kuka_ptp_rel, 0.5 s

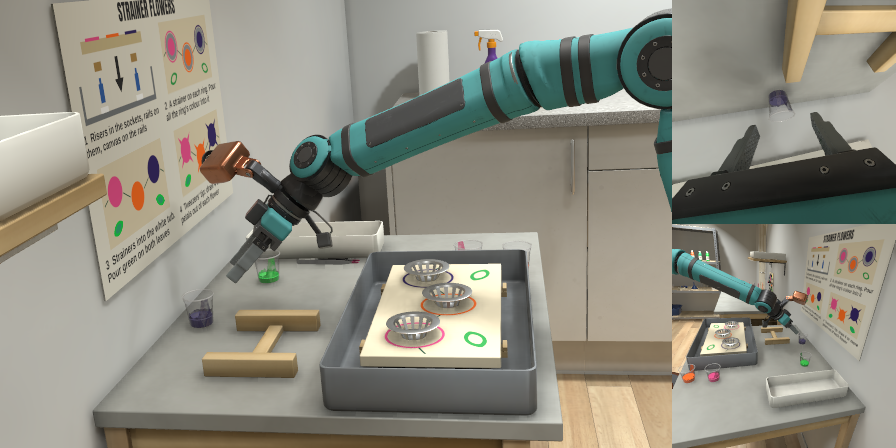R joints 21 10 101 40 35 -54, 853 -210 100, 70 14 -71, -14 99 5, 72. Camera 543 1062 550, 10 -95 -29, -99 -8 -8

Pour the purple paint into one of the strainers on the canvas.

PTP_REL {A1 -0.37, A2 4.68, A3 -1.69, A4 17.73, A5 -1.56, A6 -21.00}
